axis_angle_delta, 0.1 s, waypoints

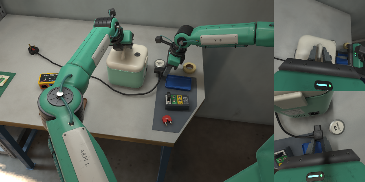R 722 -222 901, 17 21 -96, 79 -61 1, 29. L 831 -78 1021, 33 -50 -80, -63 -74 21, 22. Camera 97 253 1665, 58 -30 -76, -46 -89 0

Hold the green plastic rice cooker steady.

right position: 0.0 0.0 0.1; rotation: -0.18 -0.27 -0.95 0.4; gripper: 0.0
left position: -0.1 -0.2 -0.7; rotation: 0.49 -0.69 -0.53 0.9; gripper: 0.0
